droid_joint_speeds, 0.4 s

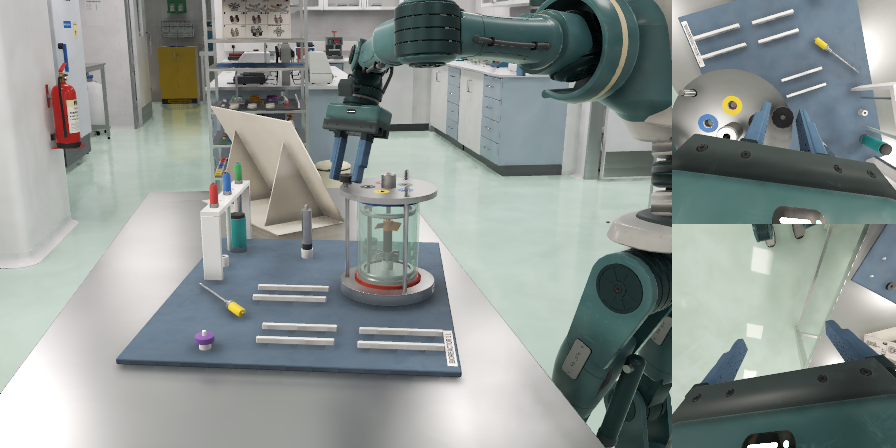R joints 117 30 -96 103 -65 92 -108, 407 -88 378, 0 0 -100, 0 100 0, 110. L joints 58 99 -66 121 -104 96 137, 277 510 225, -15 33 -93, 91 41 0, 36. Torso joints 467. Base. Camera -744 1142 474, 83 -49 -27, -51 -86 0

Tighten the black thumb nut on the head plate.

[0.00, 0.00, 0.00, 0.00, 0.00, 0.00, 0.00, 0.00, 0.04, 0.15, -0.04, -0.07, 0.27, -0.29, -0.20, 0.67, 0.000, 0.000, 0.000, 0.000]
